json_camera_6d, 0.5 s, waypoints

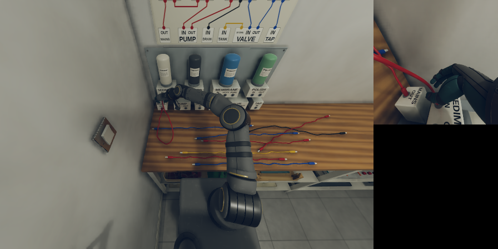R -158 -148 800, -15 10 98, -99 -10 -14, 20, tips 13 23 104, 20 56 105, 6 56 105. Base. Head 0 52. Camera 1536, 0 -61 -79
{"arm": {"position": [-0.158, -0.148, 0.800], "rotation": [-0.083, 0.990, -0.111, -0.985, -0.098, -0.140], "gripper": 0.020, "thumb": [0.013, 0.023, 0.104], "index": [0.020, 0.056, 0.105], "middle": [0.006, 0.056, 0.105]}, "base": [0.000, 0.000, 0.000], "head": [-0.001, 0.909]}

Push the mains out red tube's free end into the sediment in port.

{"arm": {"position": [-0.158, -0.148, 0.800], "rotation": [-0.083, 0.990, -0.111, -0.985, -0.098, -0.140], "gripper": 0.005, "thumb": [0.013, 0.035, 0.102], "index": [0.019, 0.047, 0.104], "middle": [0.005, 0.047, 0.104]}, "base": [0.000, 0.000, 0.000], "head": [-0.006, 0.907]}
